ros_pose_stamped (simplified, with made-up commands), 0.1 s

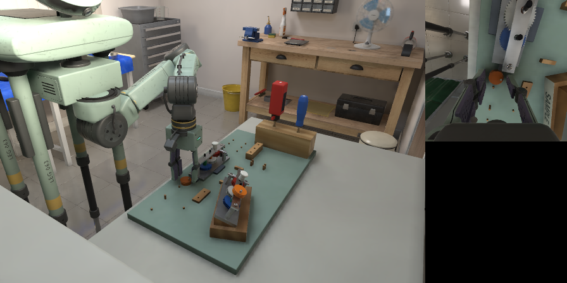R 498 45 899, 0 0 -100, 99 16 0, 43. Base. Camera 941 -519 1384, -47 75 -47, 84 54 1
pose: {position: {x: 0.4981, y: 0.0449, z: 0.8993}, orientation: {x: 0.647, y: 0.763, z: -0.001, w: 0.002}}
gripper: {position: 0.0426}
base: {forward: 0.0000, left: 0.0000, turn_left: 0.000}

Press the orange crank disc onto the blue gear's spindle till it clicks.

pose: {position: {x: 0.4980, y: 0.0450, z: 0.8913}, orientation: {x: 0.643, y: 0.766, z: -0.002, w: 0.002}}
